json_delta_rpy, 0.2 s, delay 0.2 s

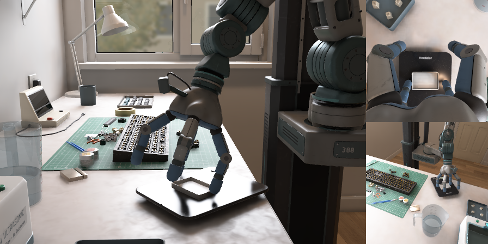R 341 -416 66, 27 -35 -90, -95 6 -31, 134, tips 0 -76 158, 76 0 158, 0 77 158, -77 0 158. Camera 1030 -427 312, -98 3 -22, 3 100 0

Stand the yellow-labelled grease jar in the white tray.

{"arm": {"position": {"x": -31.1, "y": -29.1, "z": 5.8}, "rotation": {"roll": -2.1, "pitch": 4.0, "yaw": -1.4}, "grip": 0.66, "thumb": {"thumb_x": 0.0, "thumb_y": 4.0, "thumb_z": 0.0}, "index": {"index_x": -4.0, "index_y": 0.0, "index_z": 0.0}, "middle": {"middle_x": 0.0, "middle_y": -4.1, "middle_z": 0.0}, "ring": {"ring_x": 4.0, "ring_y": 0.0, "ring_z": 0.0}}}
